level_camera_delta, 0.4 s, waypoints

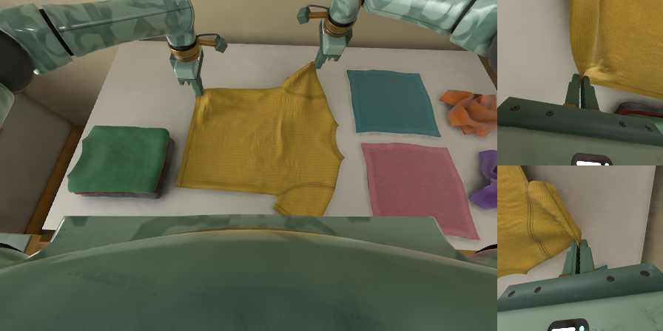R 215 419 502, 1 98 18, 4 -18 98, 3. L -150 441 416, 0 100 -1, -5 -1 -100, 5. Base. Head 0 69. Camera 1291, 0 93 36, 100 0 0

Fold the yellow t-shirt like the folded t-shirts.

R502545526506500500497 L501533518500499500495 B500500500
